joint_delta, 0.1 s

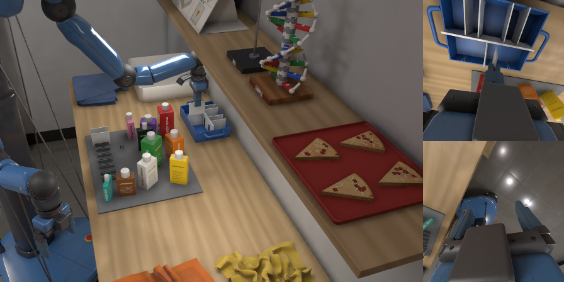R joints 13 4 110 0 -115 -13, 439 -298 152, 0 0 -100, 0 -100 0, 94. L joints 49 28 75 0 -103 -2, 425 604 143, 0 -1 -100, 72 -69 0, 2. Torso joints 732. Base. Camera 1168 -848 1133, -33 73 -59, 90 44 4

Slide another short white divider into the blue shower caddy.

L500500492500508500498
